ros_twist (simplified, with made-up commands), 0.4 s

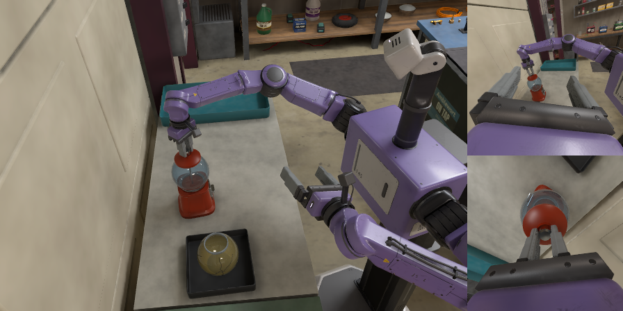R 625 -401 300, 0 0 -100, 82 57 0, 25. L 413 78 558, 7 -99 -7, -92 -4 -38, 94. Base. Camera 735 632 1222, -19 -70 -69, -95 32 -6

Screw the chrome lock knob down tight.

right_twist: {linear: {x: 0.000, y: 0.000, z: 0.000}, angular: {x: 0.01, y: 0.01, z: -1.99}}
right_gripper: {position: 0.022}
left_twist: {linear: {x: 0.000, y: 0.000, z: 0.000}, angular: {x: 0.00, y: 0.00, z: 0.00}}
left_gripper: {position: 0.094}
cmd_vel: {linear: {x: 0.000, y: 0.000}, angular: {z: 0.000}}
